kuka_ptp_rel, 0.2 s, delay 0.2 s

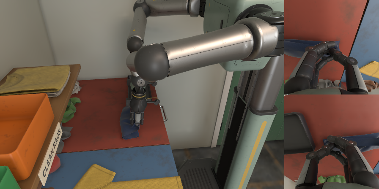R joints 86 30 -112 111 -67 -16 82, 448 -125 872, 7 0 -100, 5 100 1, 0, tips 0 -2 142, 23 -2 143, 0 13 148, -23 -3 143. L joints 86 16 -112 102 -68 -14 84, 459 44 868, 9 1 -100, 2 100 1, 0, tips 0 2 142, 23 0 143, 0 -13 148, -23 1 143. Torso joints 808. Base. Camera 477 799 1511, -5 -84 -54, -100 8 -3

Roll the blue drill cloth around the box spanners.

R: PTP_REL {A1 -0.67, A2 -0.18, A3 -1.19, A4 2.93, A5 0.14, A6 -6.39, A7 2.91}
L: PTP_REL {A1 -0.45, A2 -0.29, A3 -1.15, A4 3.00, A5 0.09, A6 -6.08, A7 3.12}
